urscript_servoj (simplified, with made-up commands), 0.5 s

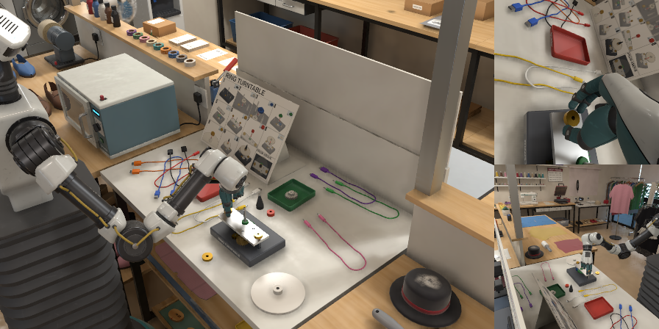R joints 25 27 101 61 -102 -46, 484 -271 951, -1 -1 -100, 43 90 -1, 26, tips 16 25 125, 24 65 125, 6 68 125, -10 42 56, -22 41 52. Torso joints 390. Camera -88 -1423 1955, 41 73 -55, 86 -51 -5
servoj([0.4426, 0.4659, 1.7669, 1.0625, -1.7726, -0.8019])
rq_move(186)
set_thumb([0.016, 0.025, 0.125])
set_index([0.024, 0.065, 0.125])
set_middle([0.006, 0.068, 0.125])
set_ring([-0.010, 0.042, 0.056])
set_little([-0.022, 0.041, 0.052])
set_torso([0.390])

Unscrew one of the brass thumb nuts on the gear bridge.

servoj([0.2613, 0.2155, 2.0257, 0.2444, -1.6125, 0.0329])
rq_move(180)
set_index([0.024, 0.068, 0.125])
set_middle([0.006, 0.069, 0.125])
set_ring([-0.010, 0.040, 0.062])
set_little([-0.021, 0.038, 0.057])
